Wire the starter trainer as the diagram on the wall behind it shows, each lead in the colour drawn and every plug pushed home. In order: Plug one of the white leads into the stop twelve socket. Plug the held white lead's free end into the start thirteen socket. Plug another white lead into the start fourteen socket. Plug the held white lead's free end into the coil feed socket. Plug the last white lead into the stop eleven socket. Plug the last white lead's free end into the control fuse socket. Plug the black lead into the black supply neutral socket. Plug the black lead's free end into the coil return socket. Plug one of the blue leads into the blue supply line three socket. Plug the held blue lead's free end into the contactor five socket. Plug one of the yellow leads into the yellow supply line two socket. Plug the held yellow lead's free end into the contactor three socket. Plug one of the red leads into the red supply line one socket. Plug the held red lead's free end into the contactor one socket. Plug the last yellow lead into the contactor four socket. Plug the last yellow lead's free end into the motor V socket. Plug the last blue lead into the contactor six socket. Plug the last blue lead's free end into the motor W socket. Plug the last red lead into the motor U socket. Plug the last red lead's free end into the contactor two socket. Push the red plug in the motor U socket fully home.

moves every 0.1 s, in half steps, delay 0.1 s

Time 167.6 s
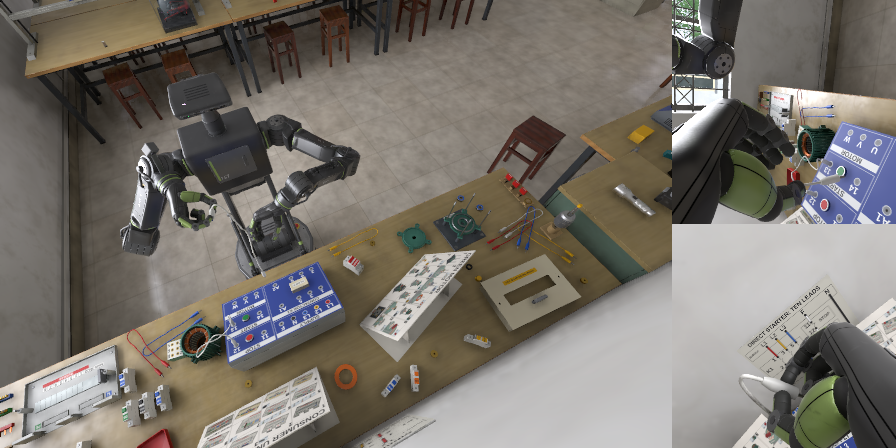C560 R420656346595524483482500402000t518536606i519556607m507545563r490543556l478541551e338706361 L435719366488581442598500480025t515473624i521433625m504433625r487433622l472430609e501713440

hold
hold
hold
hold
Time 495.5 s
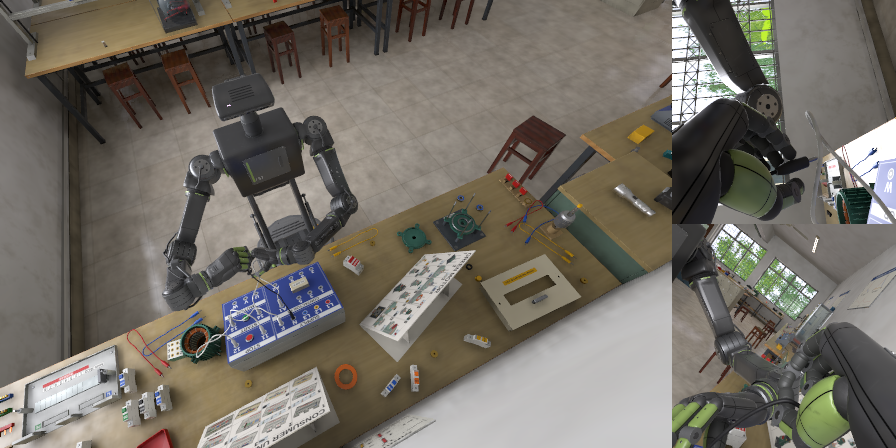C560 R421721348550576541559435549000t516542607i520551608m507545563r490543556l478542551e352741364 L412756351433552447571522433016t516470624i521439625m504439625r488440622l473438609e498753419

Lt499497500i500504500m500505500r500505500l500506500
Lt499497500i500504500m500504500r500505500l500506500
Lt500497500i500505500m500505500r500505500
Lt500501500i500502500m500505500r500505500l500506500
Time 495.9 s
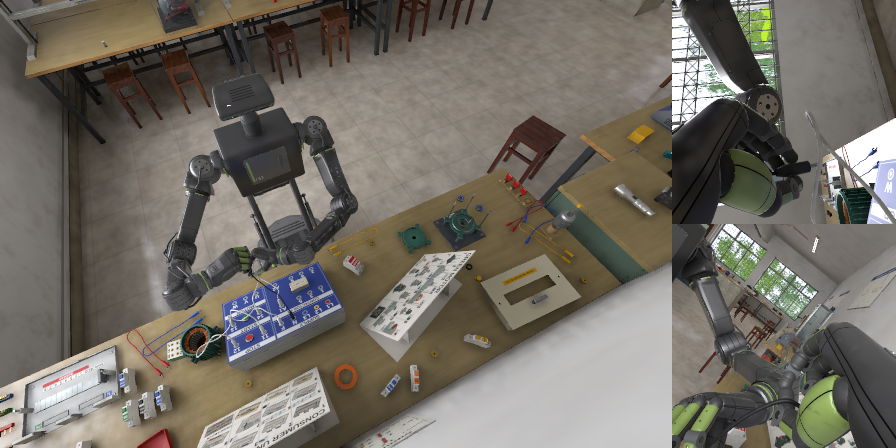C560 R421721348550576541559435549000t516542607i520551608m507545563r490543556l478542551e352741364 L412756351433552447571522433009t515467624i521443626m504444625r488446622l472446610e498754419

Li500500499m500505500r500505500
Lt500501500m500505500r500505500
Li500499500m500505500
Lt500494499i500503500m500500499r500501500l500499500
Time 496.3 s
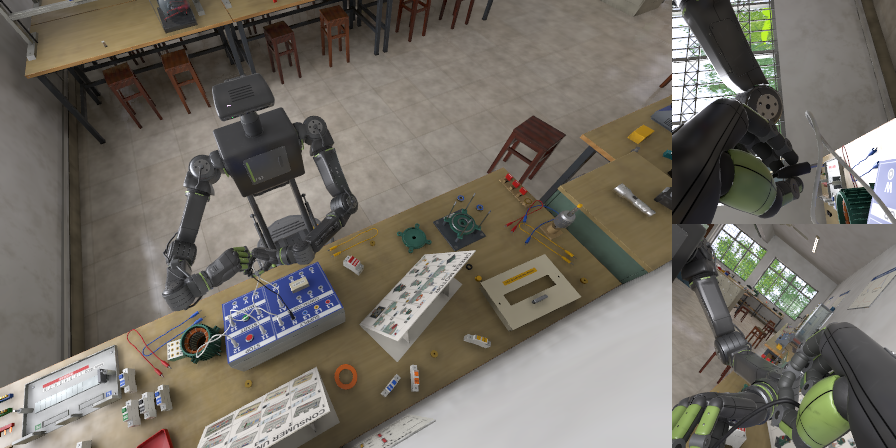C560 R421721348550576541559435549000t516542607i520551608m507545563r490543556l478542551e352741364 L413756351433552447571522433007t515469624i521443625m504450625r488451622l472450610e498753419

Lt501485496i499508498m501501498
Lt502478493i499512496m501503498l500500499
Lt502482494
Lr500501500l500501500
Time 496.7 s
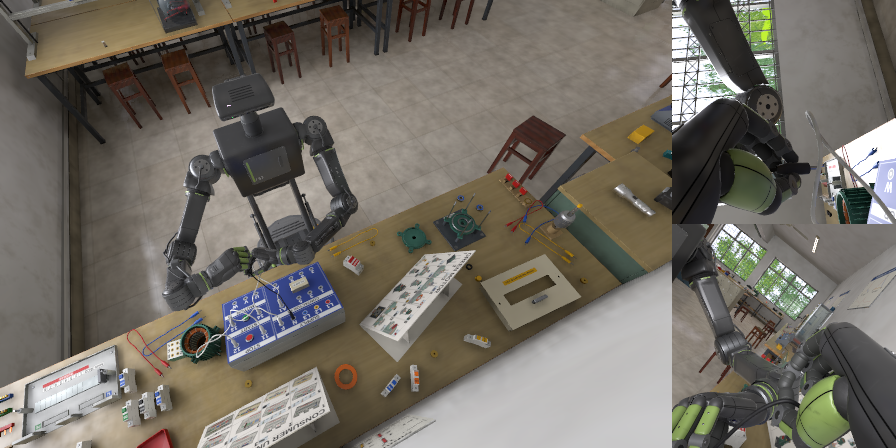C560 R421721348550576541559435549000t516542607i520551608m507545563r490543556l478542551e352741364 L413756351433552447571522433001t514463623i521443626m504452624r488452622l473450609e498753419

Lt503484494i499513495m500504498
Lt503483494i499514495
Lm500504498
Lt503482494
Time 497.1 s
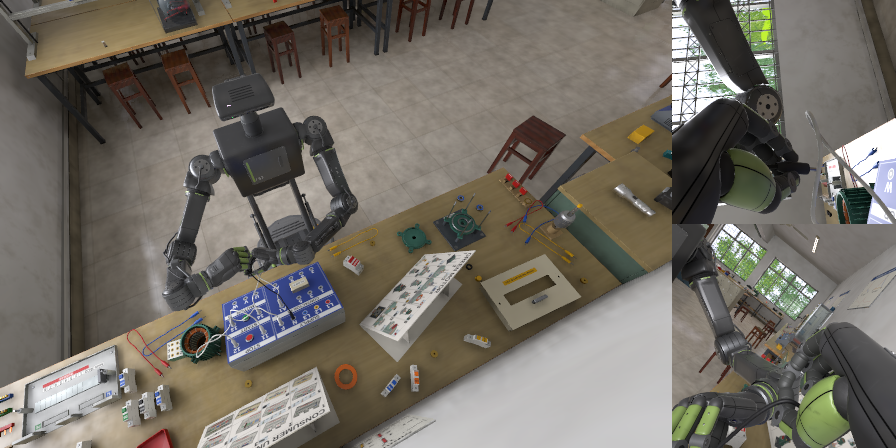C560 R421721348550576541559435549000t516542607i520551608m507545563r490543556l478542551e352741364 L413756351433552447571522433000t514462623i521442626m504453624r488453622l473451609e498753419

Lt503482493i499516494m500504498
Lt503482493m501505498
hold
hold
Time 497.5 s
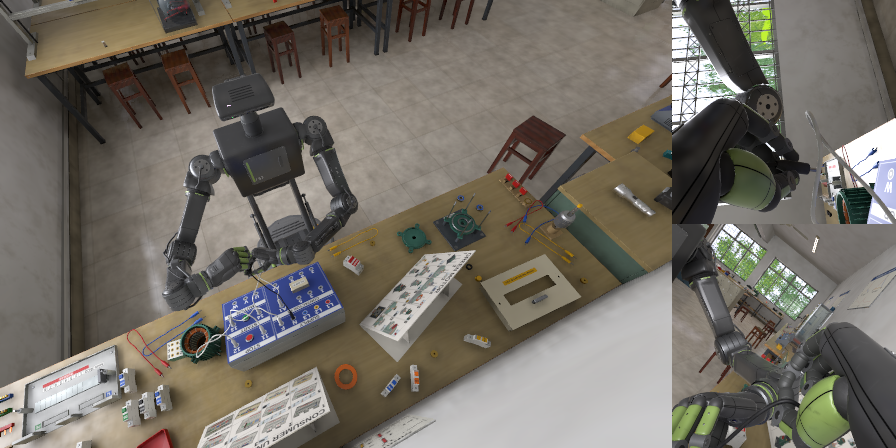C560 R421721348550576541559435549000t516542607i520551608m507545563r490543556l478542551e352741364 L413756351433552447571522433000t514461623i522442626m504453624r488453622l473451609e498753419

hold
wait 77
Rt502504498i501497496m500500502r500499502l501500501
Rt501489500i498514499m500499507r500500504l501497503
Rt499478501i497524500m500498508r500498507l501498507
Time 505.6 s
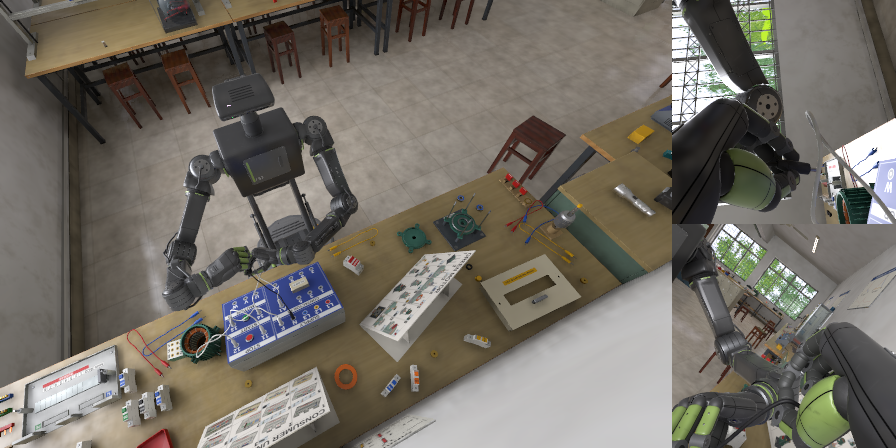C560 R421721348550576541559435549000t516542606i520551608m507544564r490542557l478541552e352741364 L413756351433552447571522433000t515461623i522442626m505453625r488453622l473451609e498753419

Rt499475501i497521501m500499508
Rt499484500i498515500m499500505l500500504
Rr500500502l500500502
Rt501498499r500500502
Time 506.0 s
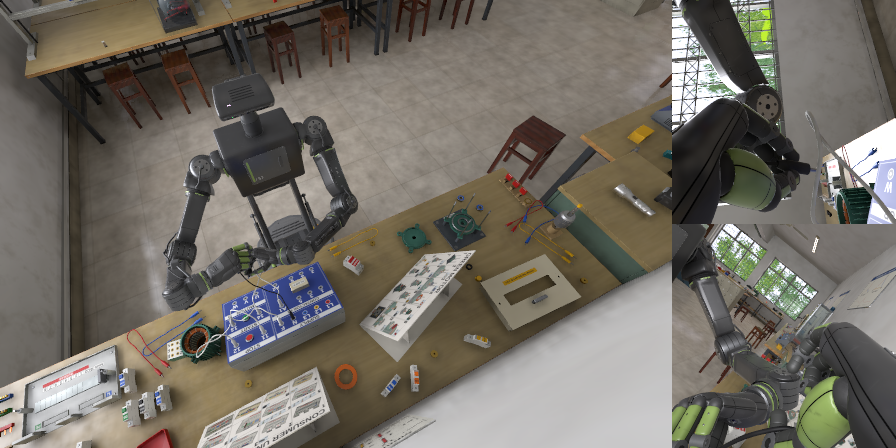C560 R421721348550576541559435549027t515517607i517575608m506543573r490541563l478539558e352741364 L413756351433552447571522433000t515461623i522442626m505453625r488453622l473451609e498754419

R498494501r500500502
R482474492501502502500
R465454481501504502500r500499501e486464492
R456460485503512503500
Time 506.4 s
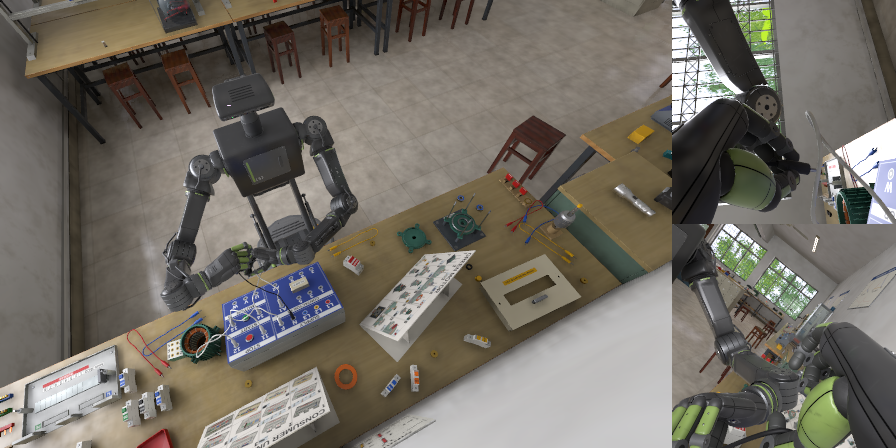C560 R419718346550576541559435548029t516516607i516577607m506543574r490541565l478539559e351738363 L413755351433552447571522433000t515461623i522442626m505453625r488453622l472450610e498753419

R452478497508520503500 L503498507
R447500514512530504500 L515484518501496497500e524492506
R444518528515538507500 L532464528499492496500t503482493r501502499l502503499e546486515
R444536538519544510500 L547466544500488494500e561488526
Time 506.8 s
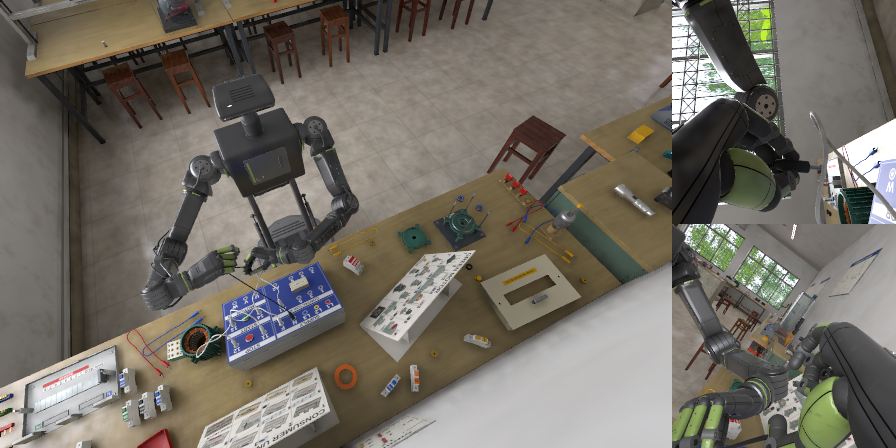C560 R410718345555574538568434532029t513516607i516577607m506543574r490540566l478539559e336742371 L415753352435553446572522435000t515461623i522442626m505454625r488453622l473450610e503751421

R447546541519548512500t503500499 L550480554501484491500
R457554540520544514500 L550496552502482489500
R466552534519538512500e424510589 L550504547502482489500
R467554532519534512500t499500500e455536583 L549512544502480489500
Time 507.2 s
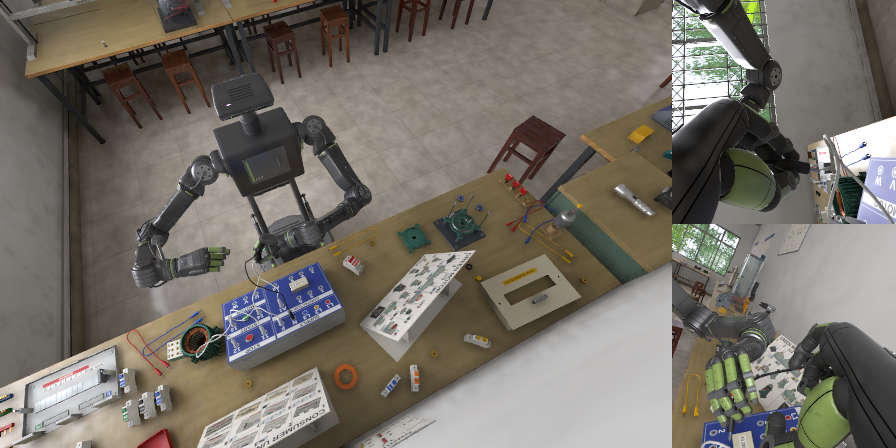C560 R398727353560574529578438498029t517517607i516577607m506543574r490540566l478539559e313744391 L425750362446558439581516444000t515461623i522442627m505454625r488455621l472452609e517750430

R463558533522536513500e479560585 L549520544501478487500
R458562535525536514500e485560591 L543530541503478486500
R456564536526536513500e484546594 L535544536503478484500
R458568535529534515500e486536593 L527560526503476484500
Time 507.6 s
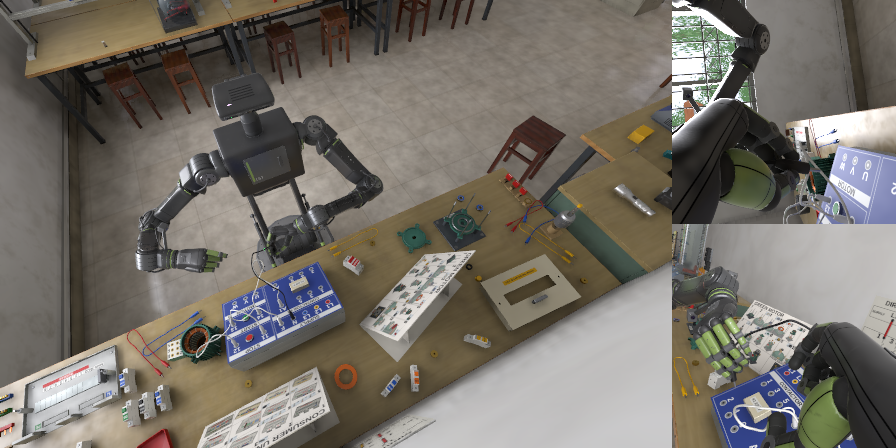C560 R390740359561575525579448467029t516517607i516577607m506543574r490540566l478539559e309756411 L436756370464564432591508459000t515461623i522442627m505454625r488455621l472452609e527749440

R460568535530530512500 L522568517503476484500
R461568532531526509500 L512566504501478487500
R460570530533524507500 L500562489501480487500
R460574530534524504500 L484554476500484489500
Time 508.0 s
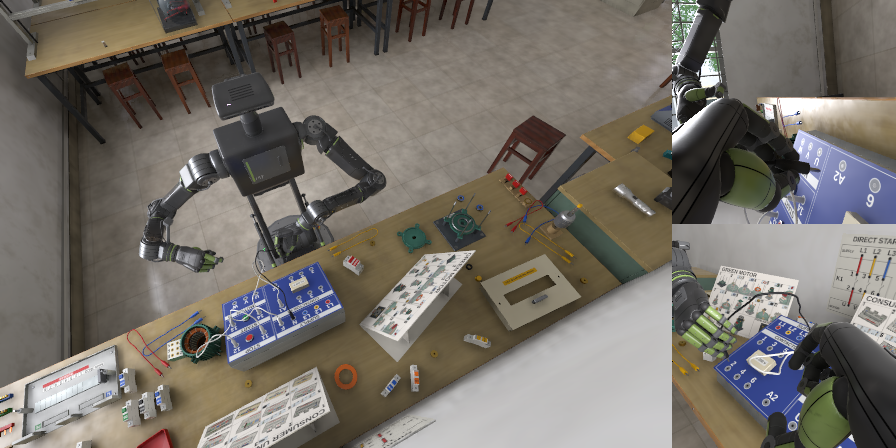C560 R381755366561574528571465439029t516517607i516577607m506543574r490540566l478539559e308762430 L440770372483567428597498475000t515461623i522442627m505454625r489455621l472452609e527753443

R461574528534522500500 L471546462501488491500
R463574527535520495500 L460538455500492496500
R465576526536520493500 L451528456499496498500
R467578525535520491500 L450520463499498498500
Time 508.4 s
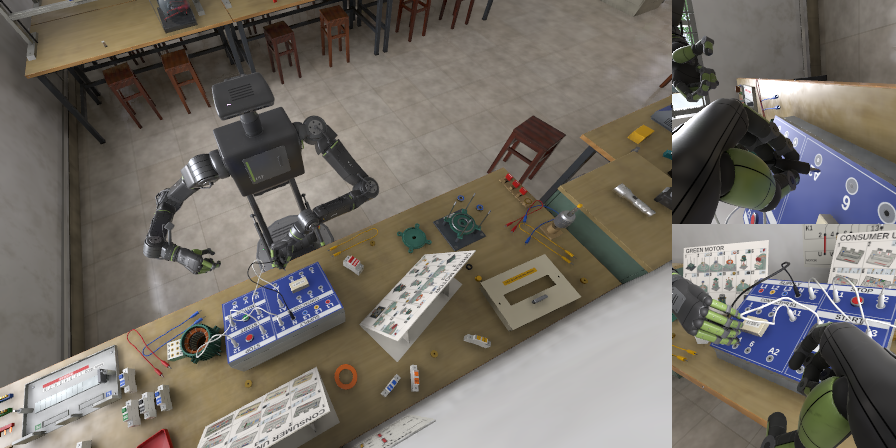C560 R372771373567565536559482421029t516517607i516577607m506543574r490540566l478539559e311766445 L433780363493569428598493483000t515461623i522442627m505454625r489455621l472452609e517758436

R467580525534520487500e518506553 L454516470
R474566521525516488500 L466512479
R487532511513508495500 L483506489
L497500499
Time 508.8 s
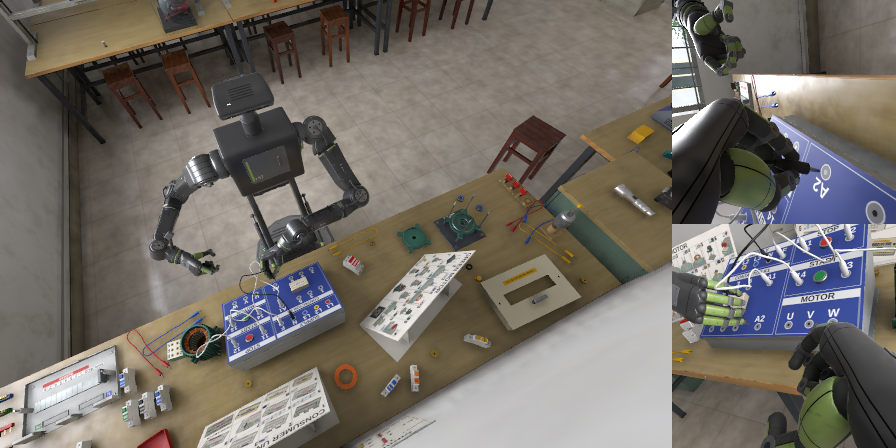C560 R366786377577550539547496412029t516517607i516577607m506543574r490540566l478539559e314767454 L424784357494569428598492484000t515461623i522442627m505454625r489455621l472452609e509759431

R503498501501500502500
hold
hold
hold
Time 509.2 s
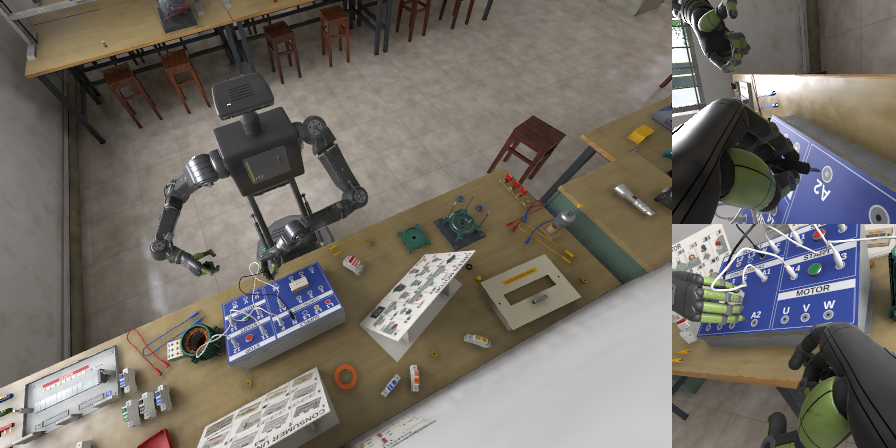C560 R366786377577551539547497412029t516517607i516577607m506543574r490540566l478539559e314767454 L424784357494569428598492484000t515461623i522442627m505454625r489455621l472452609e509759431

hold
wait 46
L503506497496502506500
L507512491493506511500
L509514490493506511500
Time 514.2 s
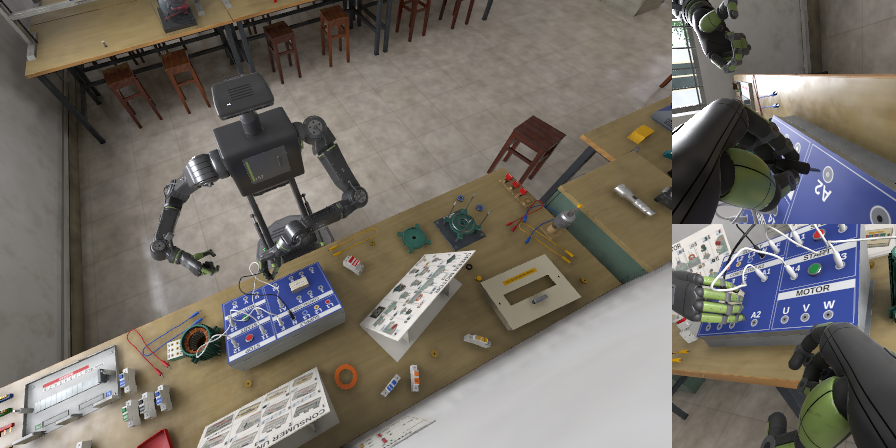C560 R366786377577551539547497412029t516517607i516577607m506543574r490540566l478539559e314767454 L424784357492568427598493483000t515461623i522442627m505454625r489455621l472452609e510760431

L507510491495502508500
L504508494
L503506497
hold
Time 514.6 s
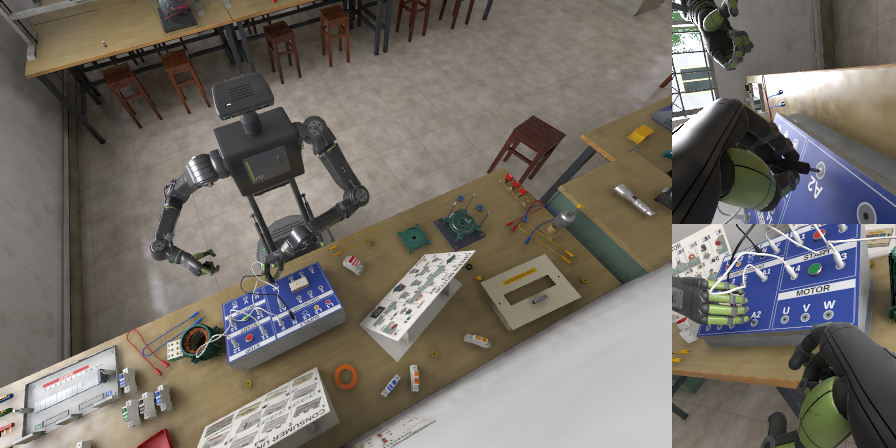C560 R366786377577551539547497412029t516517607i516577607m506543574r490540566l478539559e314767454 L425787354486565425598498481000t515461623i522442627m505454625r489455621l472452609e511761434

hold
hold
L503500501
L504506499
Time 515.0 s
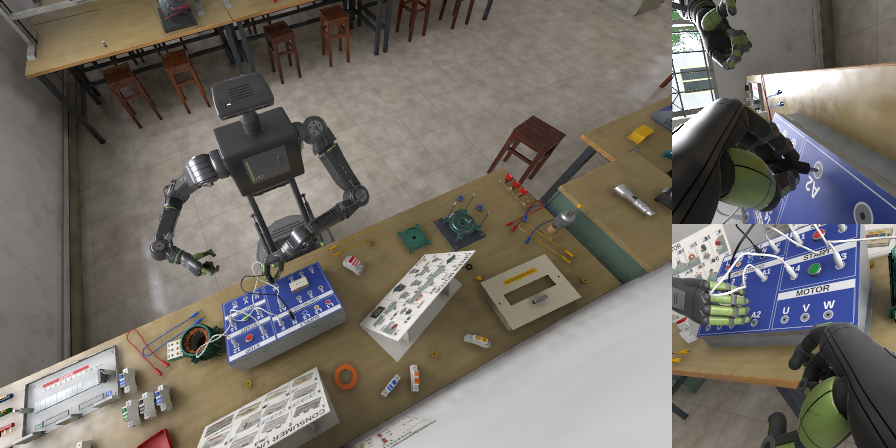C560 R366786377577551539547497412029t516517607i516577607m506543574r490540566l478539559e314767454 L425787354486565425598498481000t515461623i522442627m505454625r489455621l472452609e511761434

L505512496
L506518493
L509522490
R502498499 L509520490500498500500
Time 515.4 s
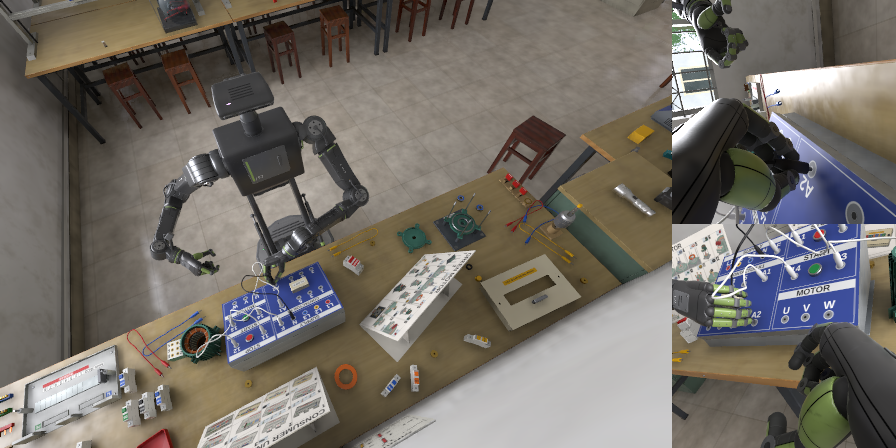C560 R366786378577551539547497412029t516517607i516577607m506543574r490540566l478539559e314767454 L426790353486564425598499480000t514461623i522442627m505454625r489455621l472452609e510762434

L511520489
L511520489
L511520489
L511514489
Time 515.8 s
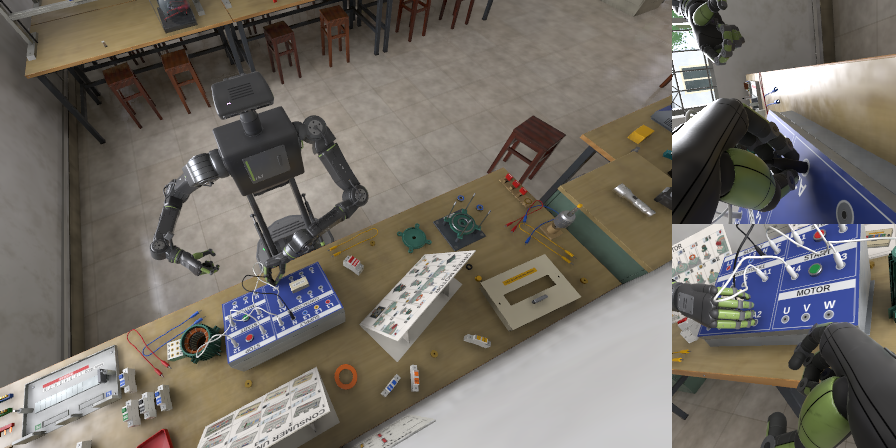C560 R366786378577551539547497412029t516517607i516577607m506543574r490540566l478539559e314767454 L426791353486564424598499481000t514460623i522442627m505453625r489455621l472452609e510762434

L513514489
L510516492
L507520495
L508518493
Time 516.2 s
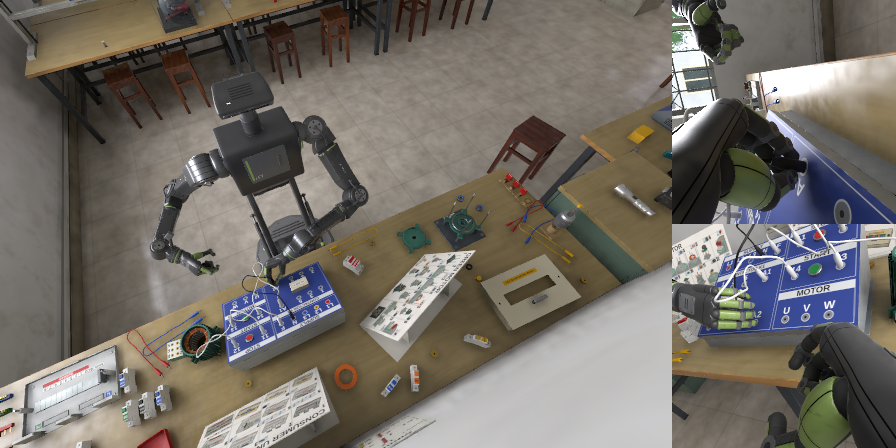C560 R366786378577551539547497412029t516517607i516577607m506543574r490540566l478539559e314767453 L426792353486564424598499481000t513460623i522442627m505453625r489455621l472452609e510762434

L508514493501500497500
L504502499
L500492506
L500492504
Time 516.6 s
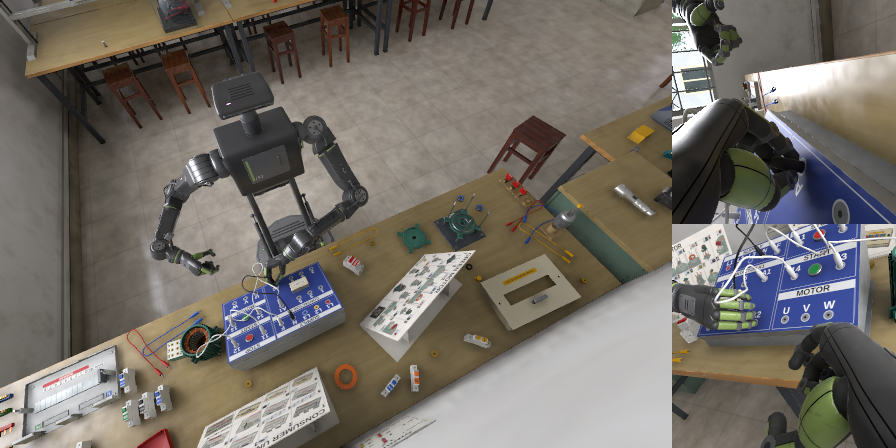C560 R366786377577551539547497412029t516517607i516577607m506543574r490540566l478539559e314767453 L426792353487564424598498481000t514460623i522442627m505453625r489455621l472452609e510762434

L500494504
hold
hold
Lt503483493l500499500
Lt503490496i498511496m499499499r499495500l499495501
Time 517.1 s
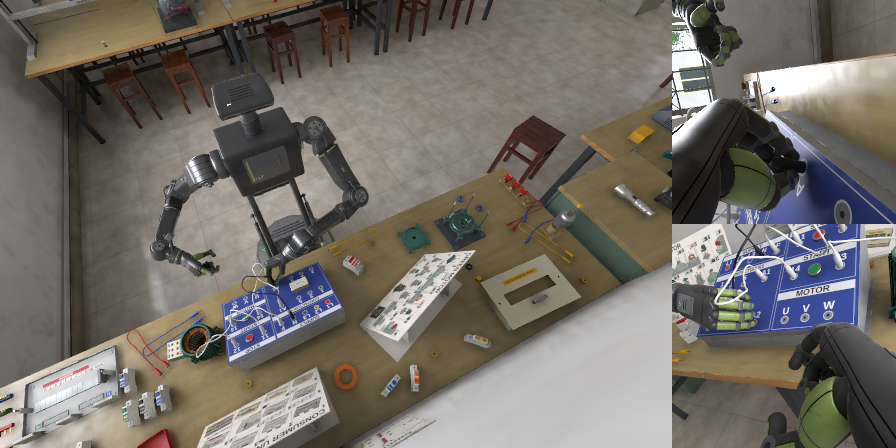C560 R366786377577551539547497412029t516517607i516577607m506543574r490540566l478539559e314767453 L426792353487564425598498481000t514460623i522442627m505453625r489455621l473452609e510762434

Lt502503499i499500498m499488501r499490501l499487501
Lt501511501i499492499m499485501r499480501l500481500
Lt501512502i500491499m500483501r500484501l500484500
Lt501511502i499492500m500489500r500491500l501492499
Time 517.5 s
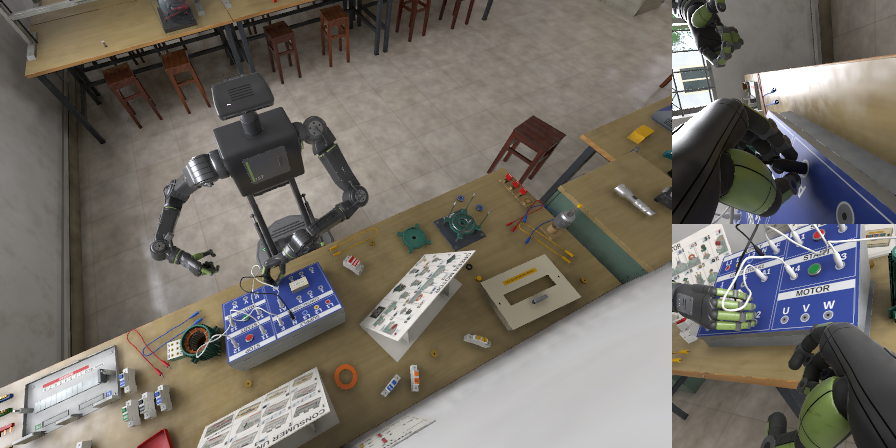C560 R366786377577551539547497412029t516517607i516577607m506543574r490540566l478539559e314767454 L426791353487564424598498481017t515469624i521436625m504439625r487438622l472434610e510762434

L503498501t500505501i500497500r500495500l500497500
Lt500501500
R500494496499498498500t501505500i500494500 L501496504l500499500
R493474464496484489500t502512500i501488501 L501484521
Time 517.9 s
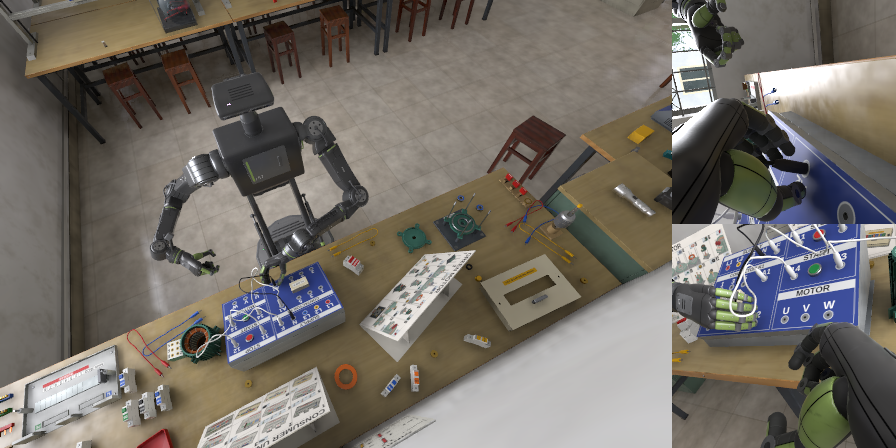C560 R366786377577550539547497412027t516518607i516576607m506543574r490540566l478539559e314767453 L426791353487564424598498481026t515474625i521433625m504433625r487433622l472431609e510762434

R485454431490470480500i501488501 L498470541
R479442412488466481500t500500499i500500499 L492460552
R481438411489466487500t500502498i501498497m500500498r500500498l500500499 L490454557
R482436413487468494500t500502500i500498500m500500501r500501500l500500501 L490448559502500499500
